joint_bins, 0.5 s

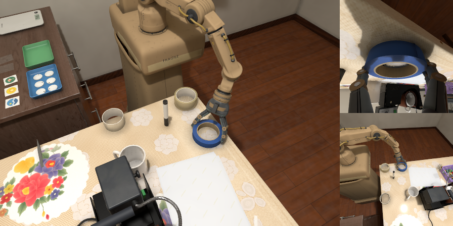R joints -18 83 59 -65 49 14, 489 18 23, 28 -46 -84, 85 52 0, 104, tips 0 -61 123, 10 57 124, -10 58 123. Torso joints 475. Camera 883 -314 738, -58 26 -77, 44 90 -2

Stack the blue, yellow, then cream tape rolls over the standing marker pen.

127 89 143 143 162 111 216 128 128 128 128 128 128 128 128 128 128
